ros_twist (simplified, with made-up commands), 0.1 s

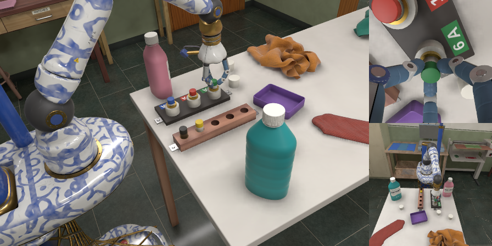R 567 79 76, 0 1 -100, 88 48 0, 19, tips 0 -17 146, 15 9 146, -15 9 146. Base. Camera 120 -693 669, 29 70 -65, 88 -46 -11

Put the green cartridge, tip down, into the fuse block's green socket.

twist: {linear: {x: 0.004, y: 0.002, z: -0.011}, angular: {x: 0.00, y: 0.00, z: 0.00}}
gripper: {position: 0.004}
thumb: {thumb_x: 0.000, thumb_y: 0.000, thumb_z: 0.000}
index: {index_x: 0.000, index_y: 0.000, index_z: 0.000}
middle: {middle_x: 0.000, middle_y: 0.000, middle_z: 0.000}
cmd_vel: {linear: {x: 0.000, y: 0.000}, angular: {z: 0.00}}
